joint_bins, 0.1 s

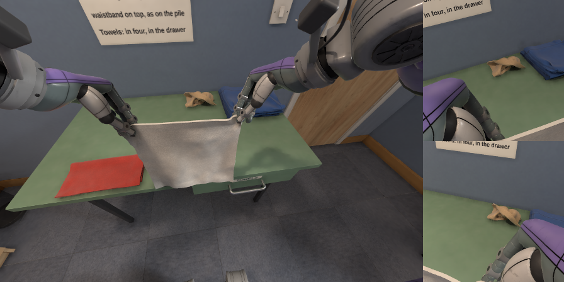R joints 135 69 -83 139 83 -67 85, 417 -111 1049, -7 47 -88, 100 0 -8, 0, tips 15 40 125, 21 52 126, 4 48 126, -13 47 121. L joints 94 53 -34 138 76 -97 79, 417 119 1047, -8 -37 -92, -100 0 8, 0, tips 14 -37 125, 20 -52 126, 5 -50 126, -13 -47 122. Torso joints 369. Base. Head -9 49. Camera 181 -12 1246, 65 -10 -75, -15 -99 0

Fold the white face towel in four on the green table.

123 129 126 131 121 131 130 0 128 128 128 128 128 128 128 128 128 128 128 128 121 131 127 131 123 133 128 0 128 128 128 128 128 128 128 128 128 128 128 128 128 128 128 128 128 128
